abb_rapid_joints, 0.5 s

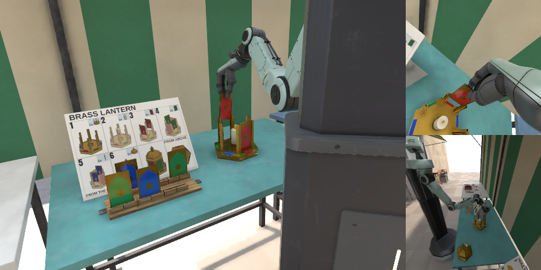R joints -26 31 93 18 -88 -21, 631 366 1031, 0 6 -100, 60 80 5, 0, tips 20 47 148, 31 66 150, 8 65 150, -14 52 68. Torso joints 709. Base. Camera -468 139 1240, 90 28 -33, 28 -96 -6
MoveAbsJ [-26.3,31.3,92.5,18.1,-88.0,-20.6], vmax, fine, tool0;
g_MoveTo 0.0;
Set_thumb [19.7,46.9,148.5];
Set_index [30.8,65.8,149.6];
Set_middle [7.7,64.9,150.2];
Set_ring [-14.2,51.7,67.9];
Set_torso [708.7];
Set_base [0.0,0.0,0.0];

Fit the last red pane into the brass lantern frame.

MoveAbsJ [-28.4,26.3,88.4,14.3,-77.8,-22.7], vmax, fine, tool0;
Set_thumb [19.7,56.9,144.5];
Set_index [30.0,61.7,148.3];
Set_middle [7.4,59.7,147.5];
Set_ring [-14.2,51.6,66.9];
Set_base [0.3,0.0,0.0];
